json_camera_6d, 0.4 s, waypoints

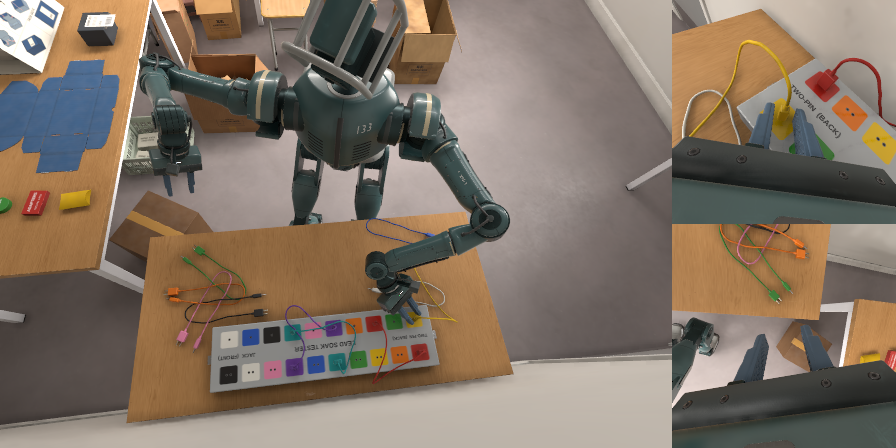R -418 -93 879, -22 68 70, -85 21 -47, 42. L 226 269 958, 56 75 35, -69 65 -32, 25. Base. Camera 1045, 4 -41 -91
{"right": {"position": [-0.418, -0.093, 0.879], "rotation": [0.469, 0.705, -0.533, -0.855, 0.210, -0.475], "gripper": 0.042}, "left": {"position": [0.226, 0.269, 0.958], "rotation": [0.465, 0.063, -0.883, -0.688, 0.653, -0.316], "gripper": 0.025}, "base": [0.000, 0.000, 0.000]}

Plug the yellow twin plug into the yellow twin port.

{"right": {"position": [-0.418, -0.093, 0.880], "rotation": [0.469, 0.705, -0.532, -0.855, 0.210, -0.475], "gripper": 0.042}, "left": {"position": [0.218, 0.259, 0.954], "rotation": [0.464, 0.064, -0.883, -0.688, 0.654, -0.314], "gripper": 0.025}, "base": [0.000, 0.000, 0.000]}
